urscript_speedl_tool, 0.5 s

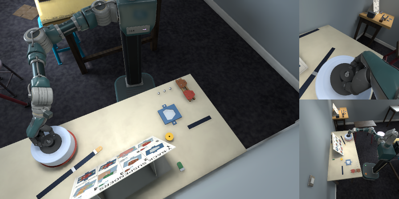R -426 830 248, 27 92 -28, -74 1 -67, 21, tips 14 21 124, 15 69 125, 7 45 63, -10 43 56, -22 42 51. Base. Camera 954, 3 87 50, 100 -4 0

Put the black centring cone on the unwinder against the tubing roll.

speedl(in_tool([0.000, 0.000, 0.000, 0.00, 0.00, 0.00]), a=5)
rq_move(168)
set_thumb([-0.002, -0.029, 0.002])
set_index([-0.002, 0.031, 0.002])
set_middle([0.000, -0.002, 0.010])
set_ring([0.001, -0.005, 0.006])
set_little([0.000, -0.003, 0.006])
set_base([0.000, 0.000, 0.000])
